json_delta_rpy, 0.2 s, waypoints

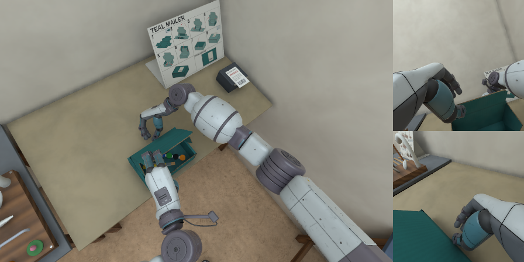R 805 -179 53, -46 41 -79, 85 45 -27, 14, tips 22 41 153, 30 76 154, 6 76 154. L 633 -106 286, 61 -35 -71, -77 -5 -63, 30, tips 21 -33 153, 30 -84 154, 6 -83 155. Base. Camera 487 8 950, 22 -37 -90, -62 -77 16

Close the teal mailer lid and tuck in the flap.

{"right": {"position": {"x": 0.3, "y": -0.2, "z": -0.6}, "thumb": {"thumb_x": 0.1, "thumb_y": -0.2, "thumb_z": 0.0}}, "left": {"position": {"x": 13.8, "y": -10.3, "z": -19.2}, "rotation": {"roll": 0.0, "pitch": -0.6, "yaw": -0.5}, "thumb": {"thumb_x": 0.1, "thumb_y": 0.2, "thumb_z": 0.0}}, "base": {"forward": 0.1, "left": 0.0, "turn_left": 0.0}}
